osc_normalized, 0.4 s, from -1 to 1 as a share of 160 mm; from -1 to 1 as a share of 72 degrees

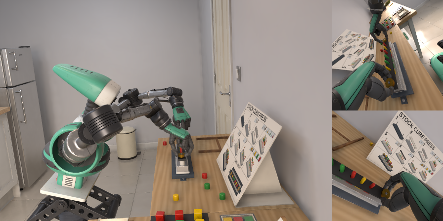R 483 -108 97, 0 0 -100, 100 -5 0, 21, tips 16 29 124, 24 64 125, 6 65 125, -10 42 56, -22 42 51. L 482 149 97, 0 1 -100, -25 97 1, 21, tips 15 -29 124, 24 -65 125, 6 -64 125, -10 -42 56, -22 -41 51. Base. Camera 467 -1353 544, -3 98 -21, 100 1 -7

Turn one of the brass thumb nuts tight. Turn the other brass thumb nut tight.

[0.000, 0.000, 0.000, -0.002, -0.002, -0.637, 0.87, 0.000, 0.000, 0.000, 0.000, 0.000, 0.000, 0.000, 0.000, 0.000, 0.000, 0.000, 0.000, 0.000, 0.000, 0.000, -0.004, 0.000, 0.000, -0.004, 0.002, -0.613, 0.87, -0.001, 0.008, 0.003, 0.000, 0.000, 0.000, 0.000, 0.000, 0.000, 0.001, -0.011, -0.005, 0.000, 0.000, 0.000, 0.000, 0.000, 0.000]
